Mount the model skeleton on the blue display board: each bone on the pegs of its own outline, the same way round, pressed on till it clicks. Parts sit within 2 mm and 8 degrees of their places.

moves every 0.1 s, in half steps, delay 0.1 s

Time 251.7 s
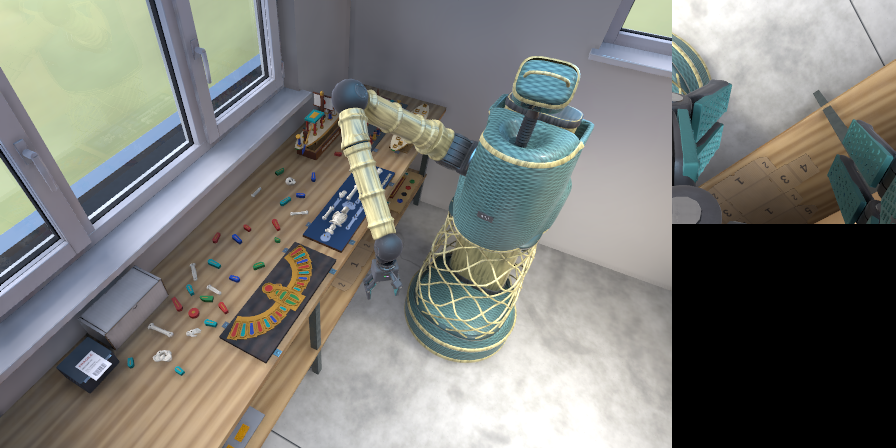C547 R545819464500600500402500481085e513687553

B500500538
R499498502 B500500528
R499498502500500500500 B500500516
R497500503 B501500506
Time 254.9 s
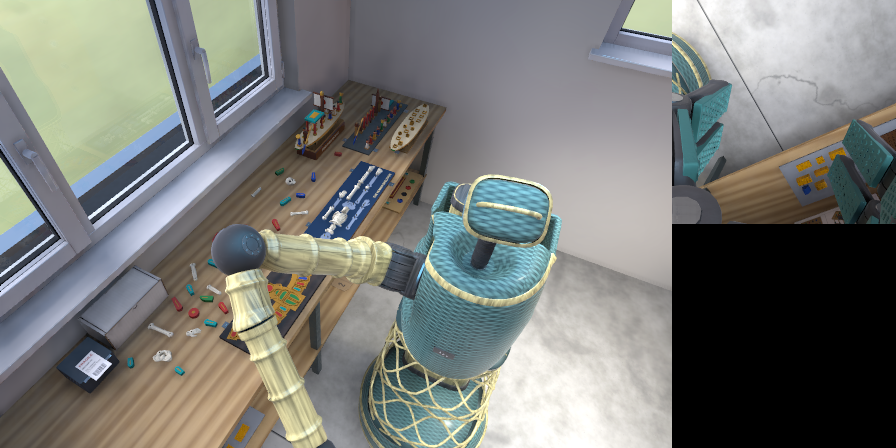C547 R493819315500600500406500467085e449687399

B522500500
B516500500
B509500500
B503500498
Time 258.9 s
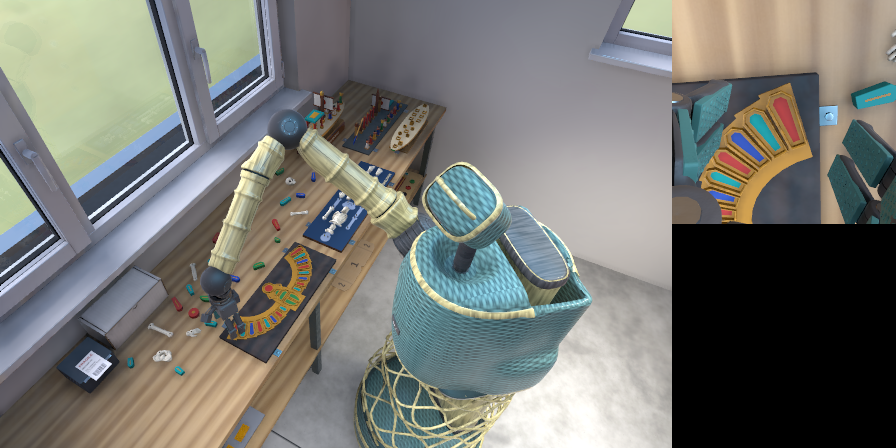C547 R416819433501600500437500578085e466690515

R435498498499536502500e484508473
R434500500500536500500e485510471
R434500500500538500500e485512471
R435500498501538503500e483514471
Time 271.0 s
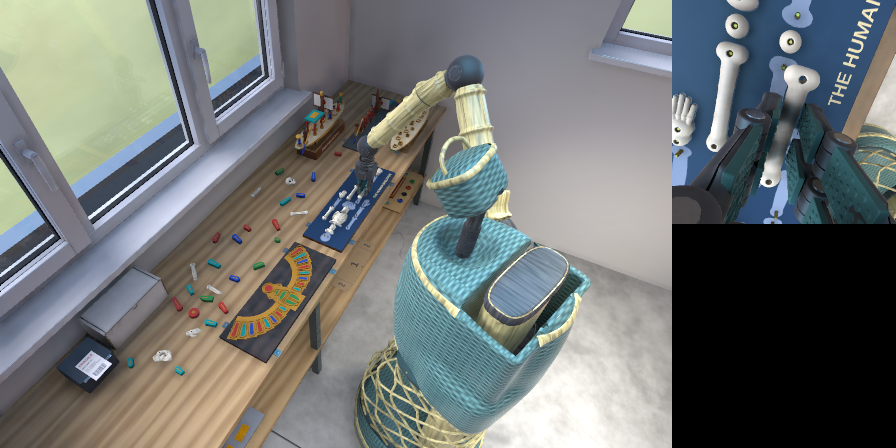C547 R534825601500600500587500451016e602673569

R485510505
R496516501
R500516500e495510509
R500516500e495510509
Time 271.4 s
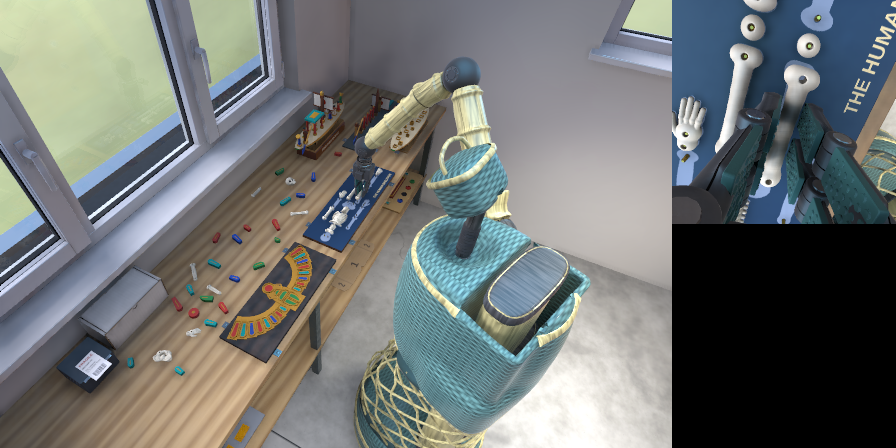C547 R531828602500600500588500453016e600675571

R500514500e494508506
R500512500e495506502
R499508497e495504502
R499506497e495504502
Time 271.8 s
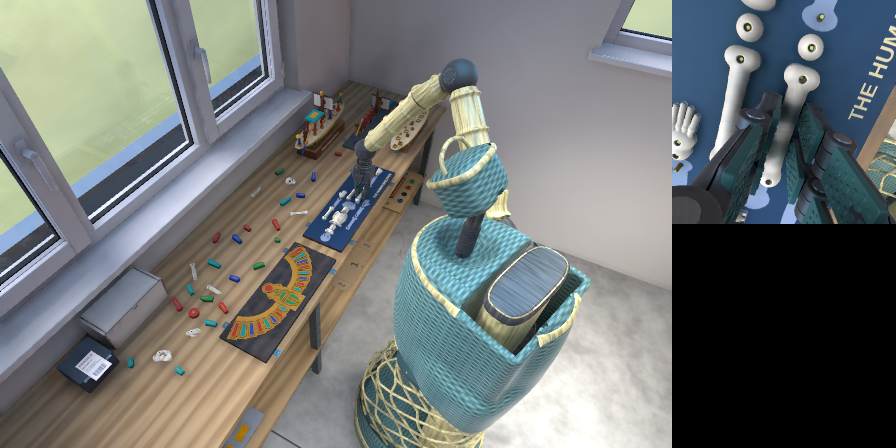C547 R531831602499600500588500453016e599677573

R498506499
R500506500
hold
hold
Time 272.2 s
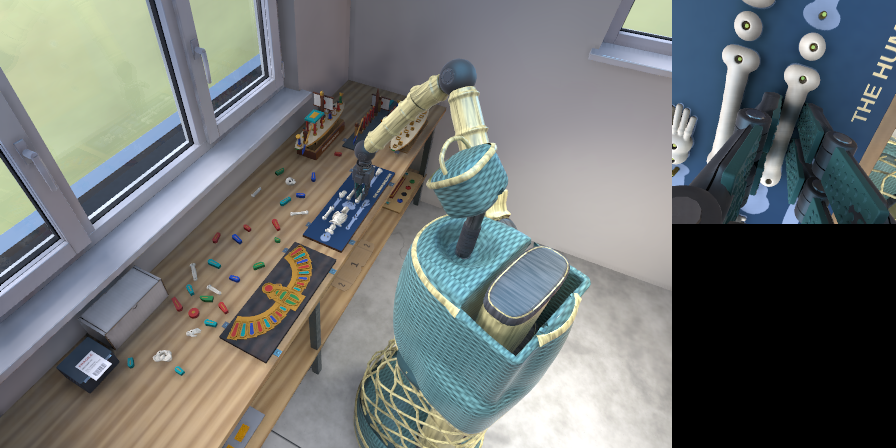C547 R531832602500600500588500453016e598678573

R498500499500500500505
hold
hold
R503500499
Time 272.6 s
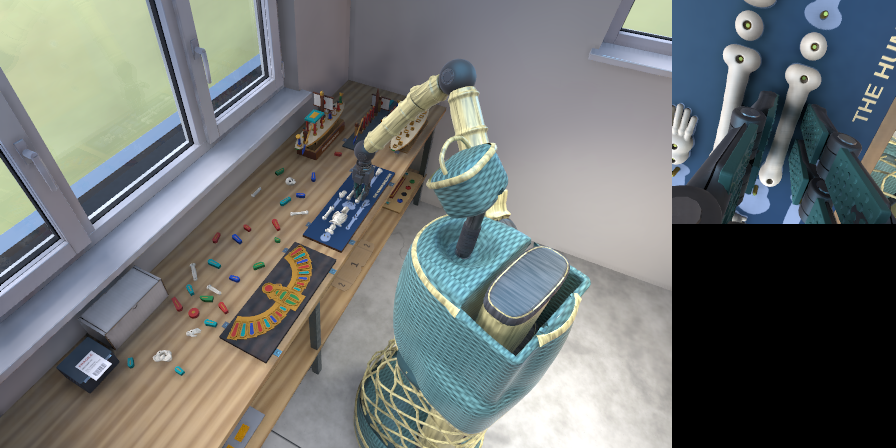C547 R531832602500600500588500453022e598678573

R503496499
R500476500
R500460500
R501466498
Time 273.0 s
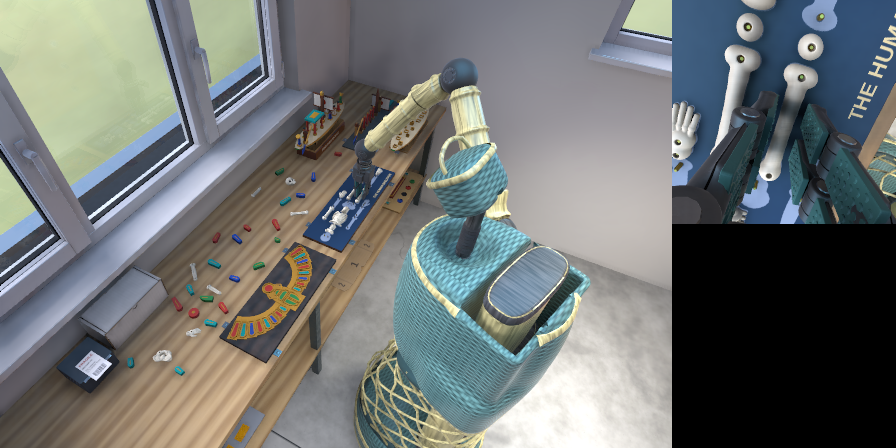C547 R531829602499600500588500453022e599677572

R501486498
R498498499
R500500500
R500498500500500500478
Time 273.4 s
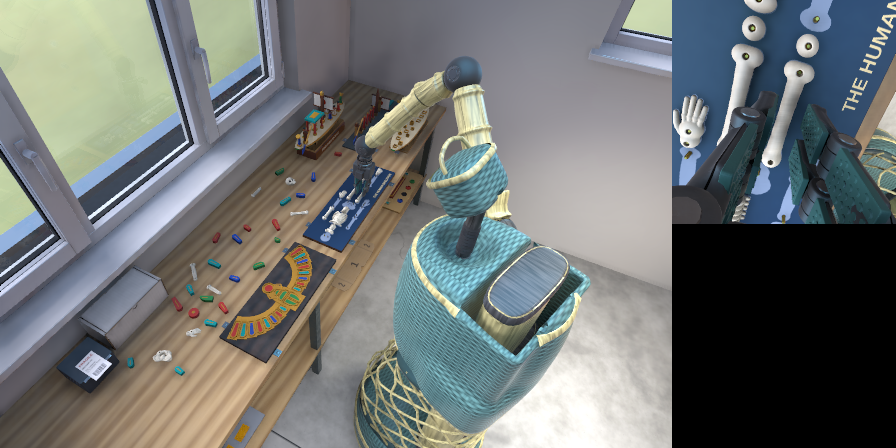C547 R531826602499600500588500453022e601675571

hold
R500500500
hold
R501506498
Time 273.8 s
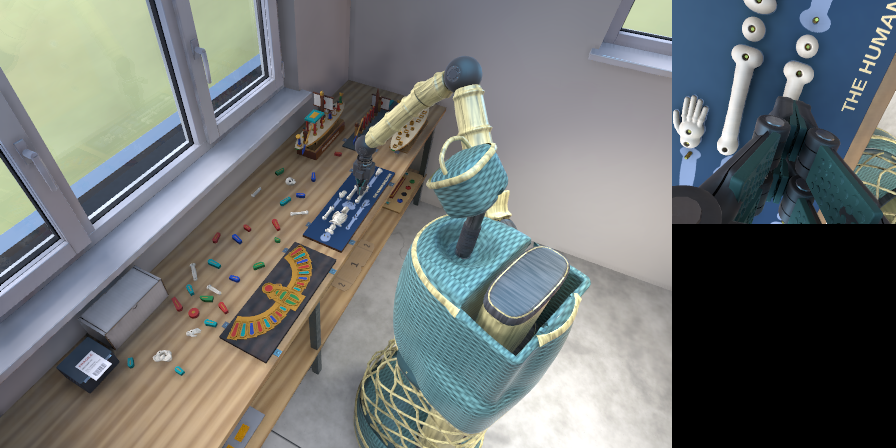C547 R531826602499600500588500453000e601675571

R498520499e491512507
R498532499e485518512
R498536499e481520512
R502532501e481518510
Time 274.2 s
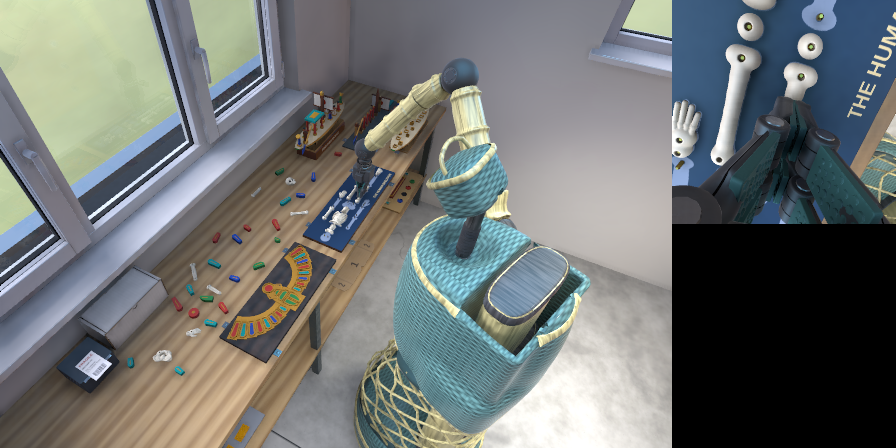C547 R531830602500600499589500454000e599677572

R501504498
hold
hold
hold
hold
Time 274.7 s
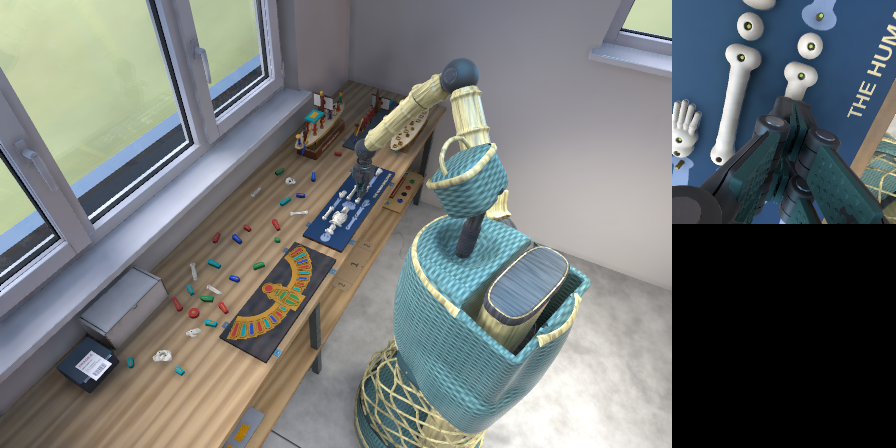C547 R531830602499600500588500453000e599677572

R500514500
R500526500501500498500
R500538500
R500546500
R502548501
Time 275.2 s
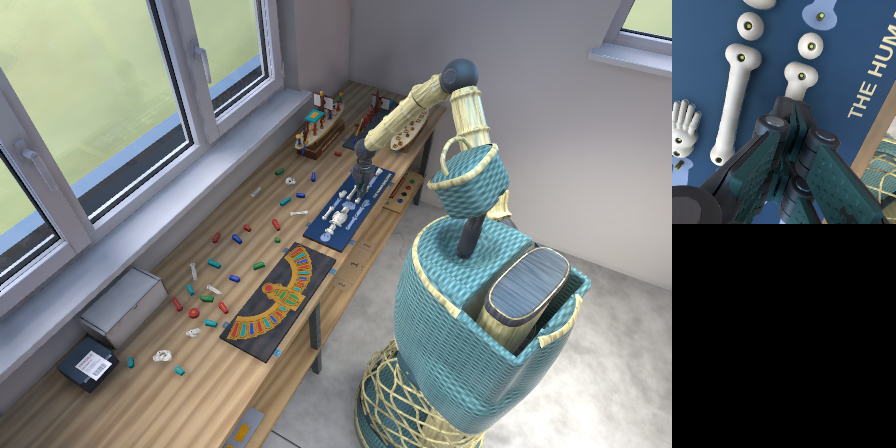C547 R531830602499600499589500454000e599678573

hold
hold
R502514501
R500484500e505486487
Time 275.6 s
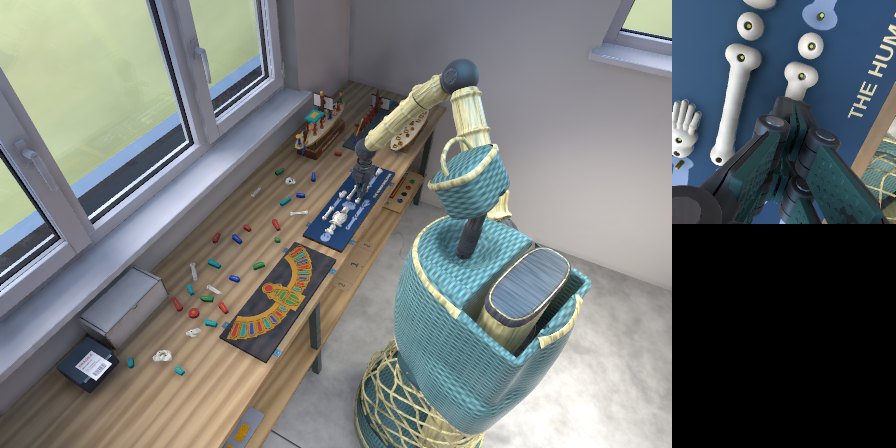C547 R531830602499600499589501454000e599678573

R490462503503490499500e518484492
R480446503502478501540
R465454509500470500540
R450468514501466498540
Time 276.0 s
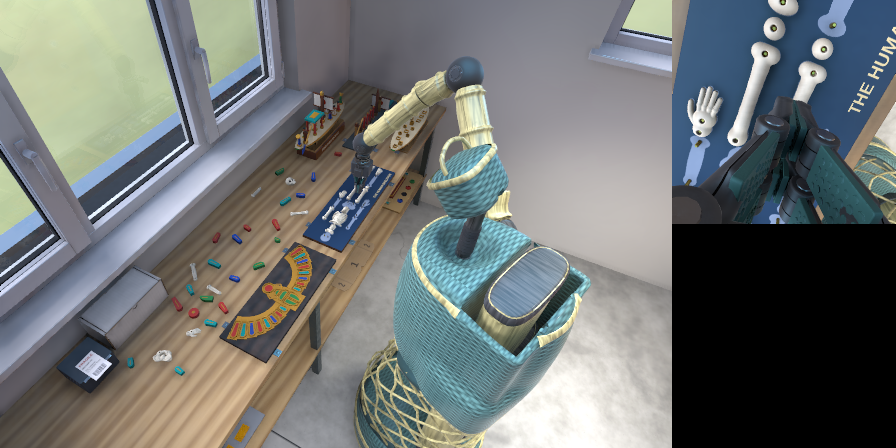C547 R528822602500600500593501463004e602675571

R443484518501464498540
R436492518500464500521e482534526
R434498519500466500500e479540529
R433500521500466500500
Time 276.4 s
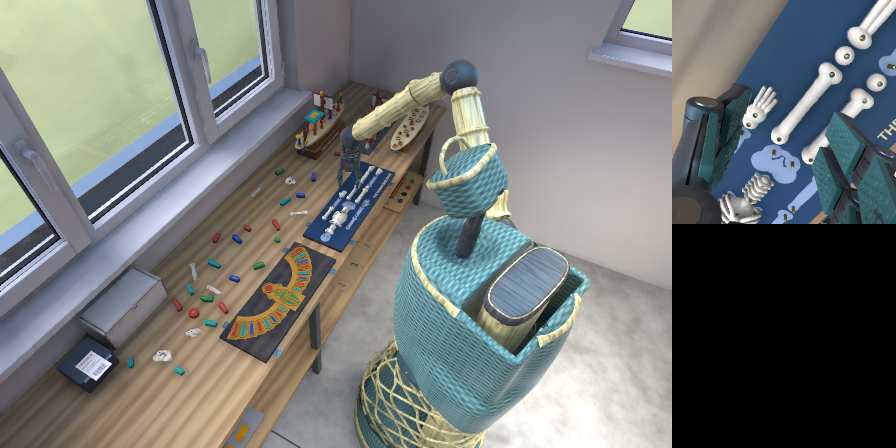C547 R515819606500600500599500489060e600680575

R434500519499464502500
R435500517501464503500
R434500519502464501500
R434500519500464500500
